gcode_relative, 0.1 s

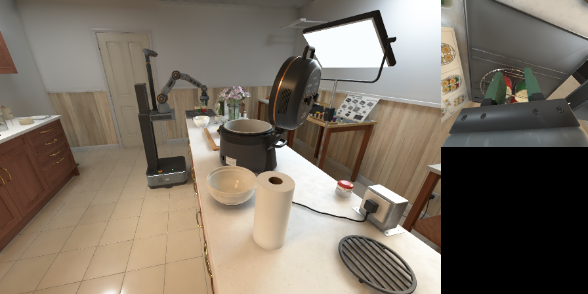R 544 -87 139, -1 0 -100, -90 -45 0, 36. Base. Camera 204 -2320 545, 21 89 -40, 97 -24 -1

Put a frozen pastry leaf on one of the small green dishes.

G91 G1 X11.4 Y-18.6 Z-7.4 A0.0 B-0.1 C-2.1 S35.9
